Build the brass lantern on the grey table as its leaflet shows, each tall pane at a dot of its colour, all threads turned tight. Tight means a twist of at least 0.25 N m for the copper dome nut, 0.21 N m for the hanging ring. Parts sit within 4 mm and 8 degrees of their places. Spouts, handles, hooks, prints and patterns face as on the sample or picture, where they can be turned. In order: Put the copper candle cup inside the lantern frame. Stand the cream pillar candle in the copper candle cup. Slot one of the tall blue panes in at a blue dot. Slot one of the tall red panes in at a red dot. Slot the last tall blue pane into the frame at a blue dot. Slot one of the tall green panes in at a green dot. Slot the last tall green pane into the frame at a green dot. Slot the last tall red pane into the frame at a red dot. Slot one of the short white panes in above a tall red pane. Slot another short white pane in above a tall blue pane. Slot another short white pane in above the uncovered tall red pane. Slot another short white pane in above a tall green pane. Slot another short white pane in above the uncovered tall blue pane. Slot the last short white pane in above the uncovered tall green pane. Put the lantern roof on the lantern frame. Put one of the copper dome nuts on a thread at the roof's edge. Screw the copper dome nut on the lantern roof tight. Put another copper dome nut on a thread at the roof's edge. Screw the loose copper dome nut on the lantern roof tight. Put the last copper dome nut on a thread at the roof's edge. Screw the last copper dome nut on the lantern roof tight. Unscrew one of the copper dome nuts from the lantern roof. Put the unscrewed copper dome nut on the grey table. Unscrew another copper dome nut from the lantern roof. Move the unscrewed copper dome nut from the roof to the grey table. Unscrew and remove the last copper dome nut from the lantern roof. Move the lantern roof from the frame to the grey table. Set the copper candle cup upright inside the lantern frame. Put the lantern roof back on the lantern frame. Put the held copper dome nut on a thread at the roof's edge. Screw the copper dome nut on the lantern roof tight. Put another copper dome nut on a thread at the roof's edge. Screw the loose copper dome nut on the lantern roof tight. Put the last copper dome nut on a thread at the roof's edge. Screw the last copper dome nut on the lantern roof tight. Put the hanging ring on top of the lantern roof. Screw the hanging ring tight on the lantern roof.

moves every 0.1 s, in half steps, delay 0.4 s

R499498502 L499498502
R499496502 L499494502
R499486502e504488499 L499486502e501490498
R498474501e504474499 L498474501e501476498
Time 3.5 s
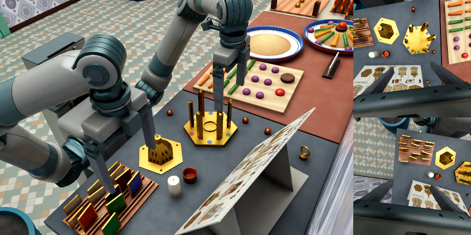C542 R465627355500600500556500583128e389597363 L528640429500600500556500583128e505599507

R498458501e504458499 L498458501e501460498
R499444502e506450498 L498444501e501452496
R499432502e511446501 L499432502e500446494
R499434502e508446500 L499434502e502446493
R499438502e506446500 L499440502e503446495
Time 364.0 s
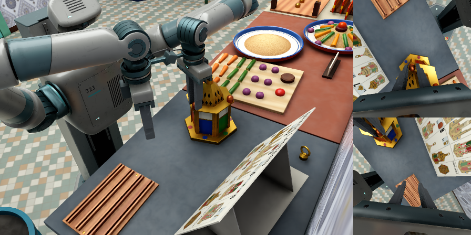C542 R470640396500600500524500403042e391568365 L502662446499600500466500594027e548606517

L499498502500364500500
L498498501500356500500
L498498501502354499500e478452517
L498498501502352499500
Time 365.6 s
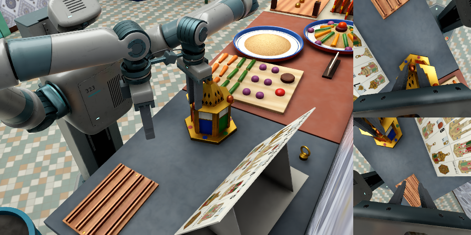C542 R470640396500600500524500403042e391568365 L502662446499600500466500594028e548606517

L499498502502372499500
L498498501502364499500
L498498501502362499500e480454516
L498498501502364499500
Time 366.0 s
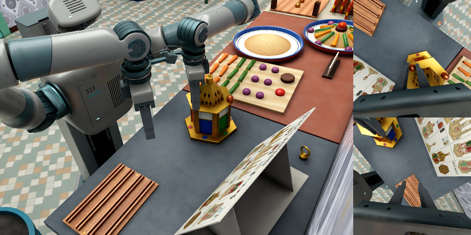C542 R470640396500600500524500403042e391568365 L502662446499600500473500596022e548607517

L498498501502370499500
L499498502500406500500
hold
L499498502500482500500
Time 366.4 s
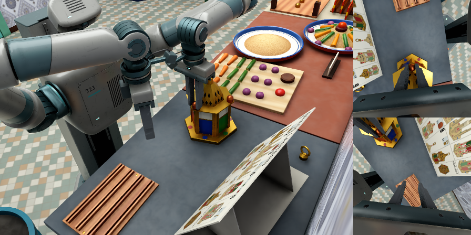C542 R470640396500600500524500403042e391568365 L502662446499600500419500558022e546601519

hold
hold
hold
L496498501500544500510
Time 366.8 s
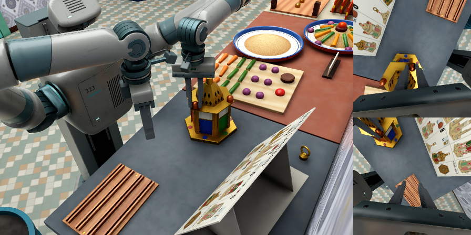C542 R470640396500600500524500403042e391568365 L502662446500600499401500512022e543596521

L496496501500586500506e513526486
L498498501500622500500
L500498500500632500500
L498498501500636500500e521546479
L498498501500636500500
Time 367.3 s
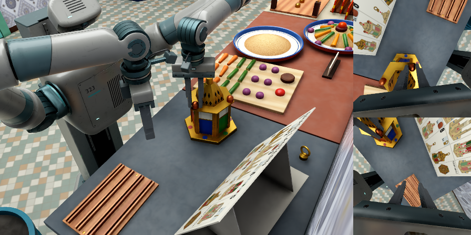C542 R470640396500600500524500403042e391568365 L502662446500600499401500515032e543596521

L498498501500638500500e517542479
L498500501500622500500
L499500502500548500500
L498498501500460500488e495488505
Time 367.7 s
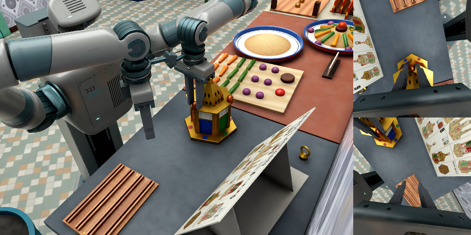C542 R470640396500600500524500403042e391568365 L502662446499600500435500576028e546603518

L498498501500392500500
L498498501501362498500
L498498501500354500500e478452519
L498498501502354499500
